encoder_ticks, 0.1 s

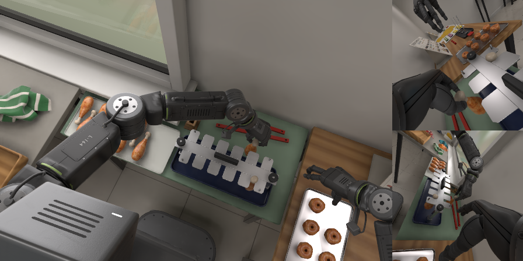R joints 105 93 -114 108 116 -57 -55, 410 -378 1032, 0 0 -100, 50 86 0, 81, tips 13 -11 103, 20 88 105, 5 90 105, -9 34 55, -18 33 50. L joints 72 -5 -91 55 98 -49 -40, 508 -179 927, -1 0 -100, 1 100 0, 9, tips 13 -24 104, 13 -55 105, 6 -37 55, -8 -35 49, -19 -34 44. Torso joints 801. Base. Camera 159 -131 1839, 32 15 -93, 38 -92 -2
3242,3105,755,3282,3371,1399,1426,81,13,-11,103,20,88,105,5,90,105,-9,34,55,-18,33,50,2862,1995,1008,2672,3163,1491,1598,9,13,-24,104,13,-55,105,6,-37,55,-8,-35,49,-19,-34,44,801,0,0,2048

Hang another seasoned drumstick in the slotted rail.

3242,3105,756,3284,3371,1398,1429,81,12,-11,103,21,90,104,5,90,106,-9,34,55,-18,33,49,2855,1912,1013,2573,3166,1495,1576,0,14,-32,103,14,-47,103,6,-37,55,-8,-35,49,-18,-35,45,801,0,0,2048
